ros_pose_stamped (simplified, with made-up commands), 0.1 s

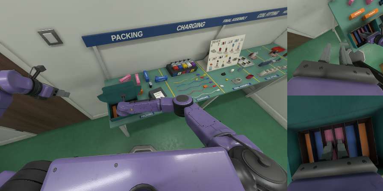R 474 126 25, 46 12 -88, 25 -97 0, 20. L 447 417 303, 39 -18 -91, -42 -91 0, 30. Base. Camera 120 -4 742, 54 -3 -84, -6 -100 0
right_pose: {position: {x: 0.4742, y: 0.1256, z: 0.0250}, orientation: {x: -0.962, y: -0.120, z: -0.243, w: 0.031}}
right_gripper: {position: 0.0201}
left_pose: {position: {x: 0.4467, y: 0.4173, z: 0.3032}, orientation: {x: 0.953, y: -0.211, z: 0.212, w: 0.045}}
left_gripper: {position: 0.0298}
base: {forward: 0.0000, left: 0.0000, turn_left: 0.000}

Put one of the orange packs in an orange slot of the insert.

right_pose: {position: {x: 0.4742, y: 0.1248, z: 0.0468}, orientation: {x: -0.962, y: -0.120, z: -0.243, w: 0.031}}
left_pose: {position: {x: 0.4468, y: 0.4171, z: 0.3033}, orientation: {x: 0.953, y: -0.211, z: 0.212, w: 0.045}}
